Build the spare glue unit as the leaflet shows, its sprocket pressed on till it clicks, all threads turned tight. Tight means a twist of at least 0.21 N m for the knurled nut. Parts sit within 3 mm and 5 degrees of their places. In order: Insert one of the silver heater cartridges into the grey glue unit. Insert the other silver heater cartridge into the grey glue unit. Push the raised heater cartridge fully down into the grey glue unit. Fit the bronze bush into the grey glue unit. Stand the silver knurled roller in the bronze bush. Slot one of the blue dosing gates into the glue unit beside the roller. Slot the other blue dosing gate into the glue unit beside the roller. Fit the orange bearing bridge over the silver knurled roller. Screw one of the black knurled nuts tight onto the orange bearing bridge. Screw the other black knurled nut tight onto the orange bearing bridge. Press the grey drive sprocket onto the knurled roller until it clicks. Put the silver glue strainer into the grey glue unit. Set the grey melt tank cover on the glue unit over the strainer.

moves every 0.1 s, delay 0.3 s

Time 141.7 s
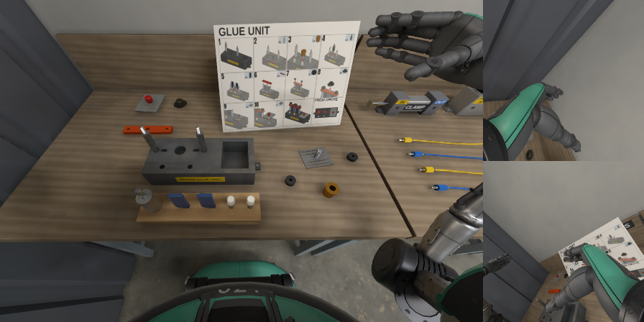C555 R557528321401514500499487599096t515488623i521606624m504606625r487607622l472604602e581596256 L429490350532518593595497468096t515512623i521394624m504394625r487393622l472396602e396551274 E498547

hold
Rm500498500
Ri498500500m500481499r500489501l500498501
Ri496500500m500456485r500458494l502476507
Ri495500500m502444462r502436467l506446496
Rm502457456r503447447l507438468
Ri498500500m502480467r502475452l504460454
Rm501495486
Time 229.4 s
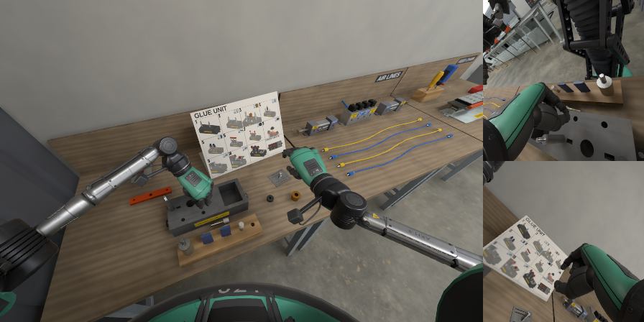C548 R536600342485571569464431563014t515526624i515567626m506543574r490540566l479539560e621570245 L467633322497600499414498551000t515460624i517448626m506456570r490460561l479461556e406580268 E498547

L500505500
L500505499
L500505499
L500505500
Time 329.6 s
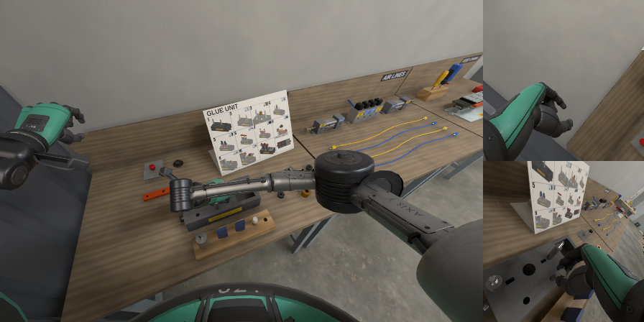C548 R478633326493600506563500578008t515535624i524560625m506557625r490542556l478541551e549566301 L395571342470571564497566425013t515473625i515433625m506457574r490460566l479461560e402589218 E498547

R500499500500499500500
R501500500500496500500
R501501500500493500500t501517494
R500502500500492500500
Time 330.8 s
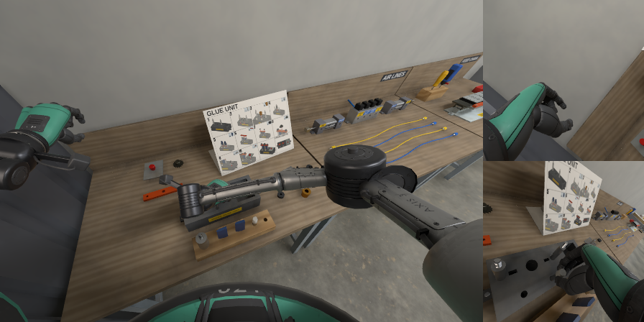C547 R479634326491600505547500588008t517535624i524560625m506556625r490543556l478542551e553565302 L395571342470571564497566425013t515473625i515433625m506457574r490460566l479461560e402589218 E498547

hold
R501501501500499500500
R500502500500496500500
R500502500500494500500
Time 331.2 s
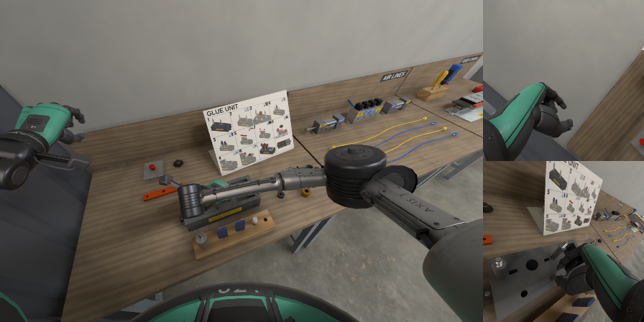C547 R479634326491600505547500588007t517536624i524560625m505556625r490543556l478542551e554565302 L395571342470571564497566425013t515473625i515433625m506457574r490460566l479461560e402589218 E498547

R501501500500492500500
R501501500500491500500
R500501501500491500500t498523491i497485494
R500501500500492500500
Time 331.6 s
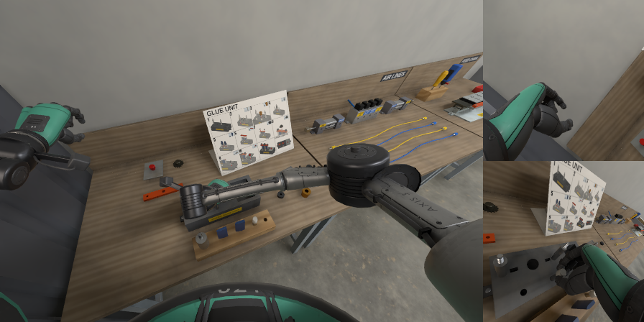C547 R479634326491599504539499592007t517536624i524560625m505556625r490543556l478542551e556564303 L395571342470571564497566425013t515473625i515433625m506457574r490460566l479461560e402589218 E498547

R500502500500495500500
hold
hold
hold
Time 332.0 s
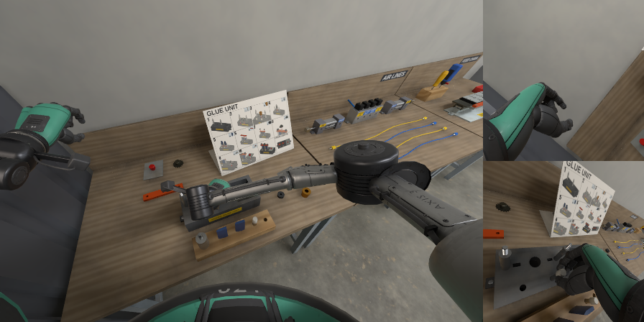C547 R479634326490599504529499596007t517536624i525560625m505556625r490543556l478542551e558563303 L395571342470571564497566425013t515473625i515433625m506457574r490460566l479461560e402589218 E498547

R501501500500496500500
R501501500500493500500
R500501501500492500500
R500501501500492500500
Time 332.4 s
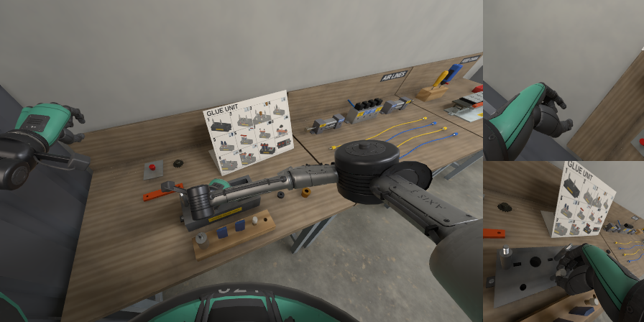C547 R479634326490599503528499596007t517536624i525560625m505556625r490543556l478542551e558563303 L395571342470571564497566425013t515473625i515433625m506457574r490460566l479461560e402589218 E498547

R500502500500491500500
R500501500500492500500
R501501500500495500500
Rt497523490m500491496
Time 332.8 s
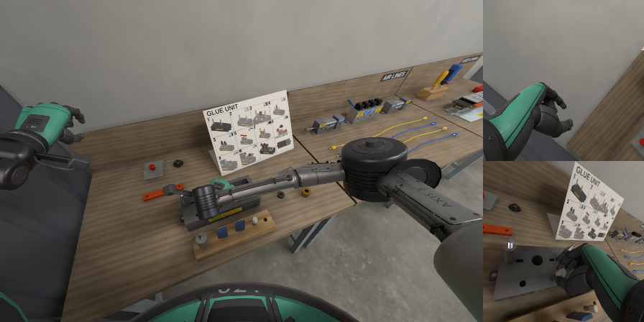C547 R479634326490599502515499599007t517536624i525560625m505556625r490543556l478542551e562561304 L395571342470571564497566425013t515473625i515433625m506457574r490460566l479461560e402589218 E498547

hold
hold
R500501500499498500500
R500502500499494500500
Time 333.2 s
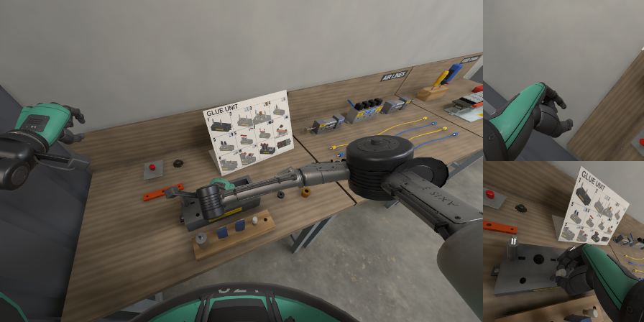C547 R479634326490599502510499599007t516536624i525560625m505557625r490543556l478542551e563561304 L395571342470571564497566425013t515473625i515433625m506457574r490460566l479461560e402589218 E498547

R500501500500492500500
R500501500500492500500
R500502501500491500500
R500501501500491500500
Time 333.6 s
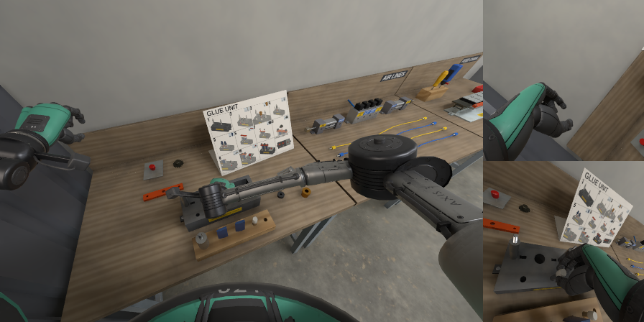C547 R479634326490600501503500600007t516536624i525560625m505557625r490543556l478542551e565560304 L395571342470571564497566425013t515473625i515433625m506457574r490460566l479461560e402589218 E498547

R500501500500493500500
hold
R500500500t502522491i496486494
hold
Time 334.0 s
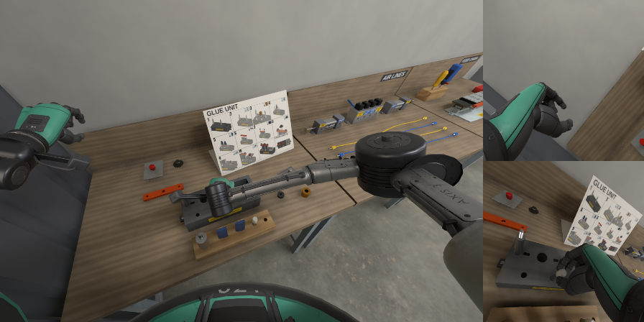C547 R479634326490600500492499600007t514536624i525559625m506558625r490543556l478542551e567559304 L395571342470571564497566425013t515473625i515433625m506457574r490460566l479461560e402589218 E498547

hold
R500500500
R500502500t504522491m500488494
R500503500
